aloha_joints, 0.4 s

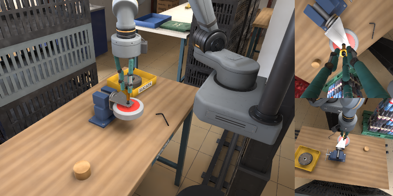R joints 28 -80 20 107 -17 63 -143, 410 190 222, 0 0 -100, -5 -100 0, 23. Torso joints 872. Base. Camera -8 778 649, 41 -73 -55, -86 -50 2
[0.492, -1.388, 0.344, 1.865, -0.294, 1.092, -2.495, 0.18, 0.872, 0.000, 0.000, 0.000]

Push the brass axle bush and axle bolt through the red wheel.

[0.535, -1.434, 0.396, 1.862, -0.276, 1.033, -2.471, 0.11, 0.870, 0.000, 0.000, 0.000]
